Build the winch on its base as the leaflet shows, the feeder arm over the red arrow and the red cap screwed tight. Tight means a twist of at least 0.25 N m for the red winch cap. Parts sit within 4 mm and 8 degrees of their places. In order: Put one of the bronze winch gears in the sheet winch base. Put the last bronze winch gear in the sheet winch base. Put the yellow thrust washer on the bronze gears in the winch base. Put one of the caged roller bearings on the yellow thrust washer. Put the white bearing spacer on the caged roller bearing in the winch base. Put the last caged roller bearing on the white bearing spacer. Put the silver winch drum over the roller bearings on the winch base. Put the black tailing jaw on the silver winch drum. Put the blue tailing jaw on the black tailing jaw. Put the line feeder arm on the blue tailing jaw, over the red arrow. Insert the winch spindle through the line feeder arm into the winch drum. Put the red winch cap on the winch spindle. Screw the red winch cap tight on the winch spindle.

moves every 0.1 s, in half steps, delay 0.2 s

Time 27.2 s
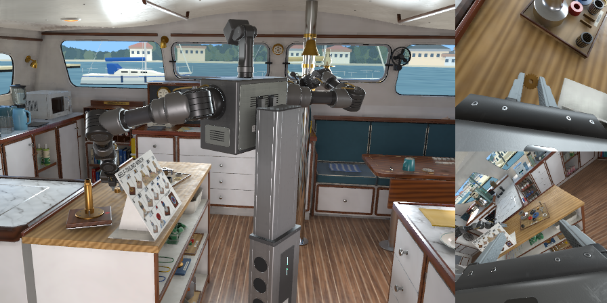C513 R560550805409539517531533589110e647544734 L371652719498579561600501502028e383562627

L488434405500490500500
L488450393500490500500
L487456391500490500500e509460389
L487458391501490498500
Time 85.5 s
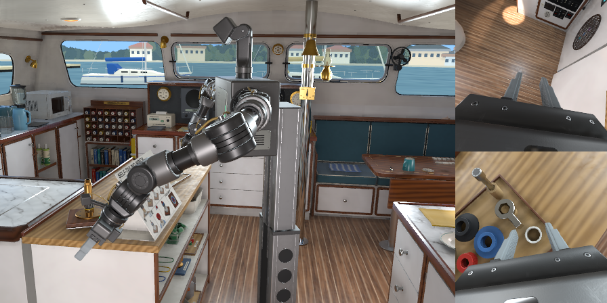C513 R430660835463582544577500564057e480542807 L403628504436577499499500600037e502544494

R502532501
R502522501
R501512498
R501506498
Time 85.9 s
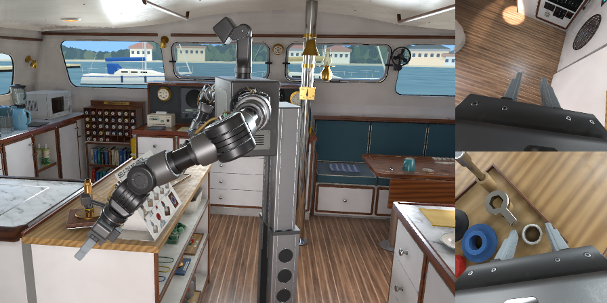C513 R430668836463582544577500564057e478549806 L403627504436577499499500600037e502545494

hold
R500502500
R499500502500500500471
R500500500
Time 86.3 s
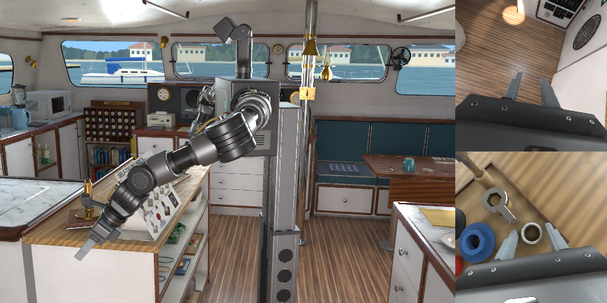C513 R430669835463582544577500564057e478551806 L403628504436577499499500600037e502544494

hold
hold
R500498500
R500488500
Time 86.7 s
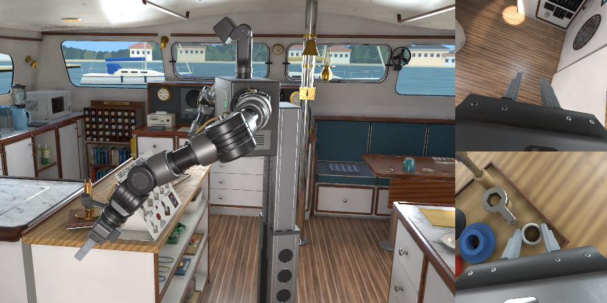C513 R430669835463582544577500564039e478551806 L403628504436577499499500600037e502544494

R500476500
R500462500
R500456500
R500462500
